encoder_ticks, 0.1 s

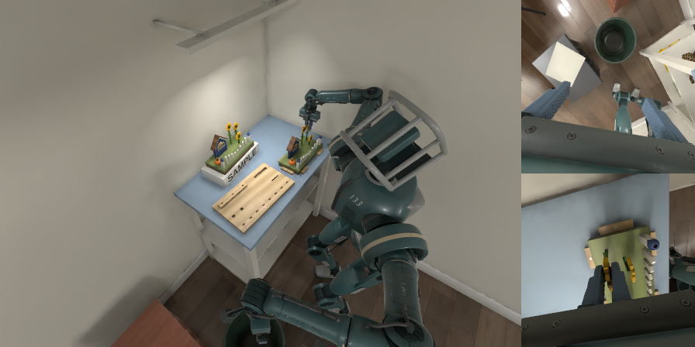R joints 69 131 -85 101 -78 77 -78, 118 -641 133, 0 0 -100, -74 67 0, 12. L joints -38 129 37 96 119 -80 28, 459 341 239, 0 0 -100, 0 -100 0, 110. Torso joints 410. Base. Camera 427 508 1060, 0 -66 -75, -100 7 -6
2831,3539,1085,3201,1156,2923,1156,12,1620,3515,2470,3138,3406,1133,2362,110,410,0,0,2048

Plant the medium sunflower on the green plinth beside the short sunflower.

2832,3535,1074,3200,1154,2914,1156,0,1620,3516,2470,3138,3406,1132,2362,110,410,0,0,2048
